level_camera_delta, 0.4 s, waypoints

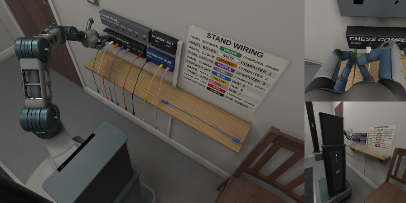R -307 768 1045, 41 65 63, 34 54 -77, 9, tips 0 -14 158, 21 0 125, 0 14 160, -14 0 160. Base. Camera 1693, 0 80 61, 100 0 0

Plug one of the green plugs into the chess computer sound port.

R502499501501500500491i500500500m500489494r511500494 B500500500
